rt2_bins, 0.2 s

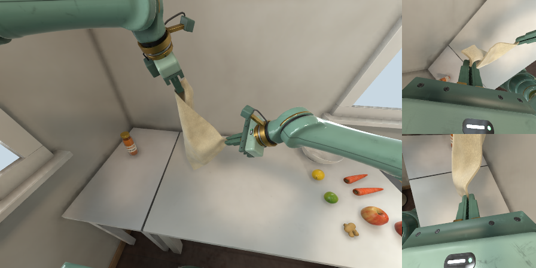R 478 -41 329, 40 62 -68, 91 -19 37, 3. L 526 135 491, 45 -13 -88, -78 -53 -32, 4. Base. Head 8 42. Camera 138 12 660, 74 10 -67, 14 -99 0

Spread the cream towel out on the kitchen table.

0 128 127 128 127 129 129 246 128 128 127 128 128 131 255 128 128 128 128 128
